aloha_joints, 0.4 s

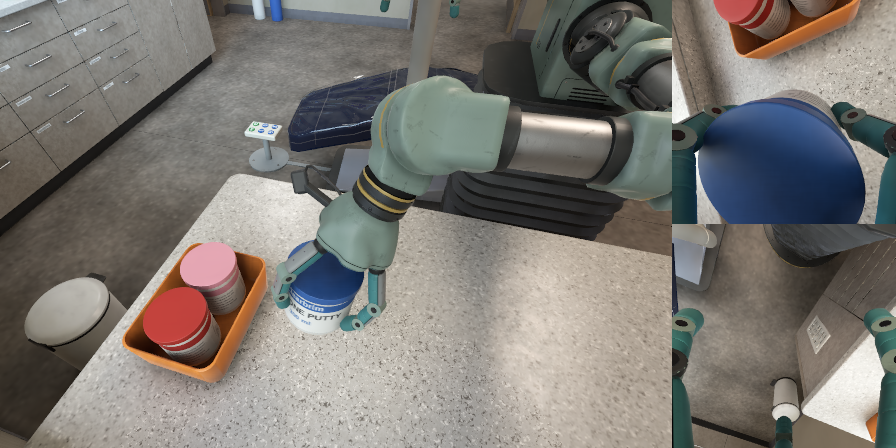R joints 124 7 -88 93 -94 115 140, 381 47 316, 0 0 -100, 0 100 0, 142, tips 0 -82 147, 71 41 147, -71 41 147. L joints 29 101 -29 92 -122 80 -102, 402 702 168, 36 32 -88, 24 -94 -24, 81, tips 0 53 146, 39 -22 147, -42 -22 146. Torso joints 339. Camera 314 908 550, 20 -64 -74, -96 -28 -1
[0.505, 1.761, -0.498, 1.607, -2.134, 1.403, -1.773, 0.57, 0.000, 0.053, 0.146, 0.039, -0.022, 0.147, -0.042, -0.022, 0.146, 2.173, 0.124, -1.536, 1.625, -1.633, 2.005, 2.442, 1.00, 0.000, -0.082, 0.147, 0.071, 0.041, 0.147, -0.071, 0.041, 0.147, 0.339]

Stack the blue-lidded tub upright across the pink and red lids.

[0.622, 1.456, -0.238, 1.493, -2.607, 1.887, -2.093, 0.46, -0.001, 0.024, 0.141, 0.032, -0.015, 0.146, -0.011, 0.009, 0.131, 2.172, 0.123, -1.537, 1.624, -1.633, 2.005, 2.441, 1.00, 0.000, -0.082, 0.147, 0.071, 0.041, 0.147, -0.071, 0.041, 0.147, 0.339]
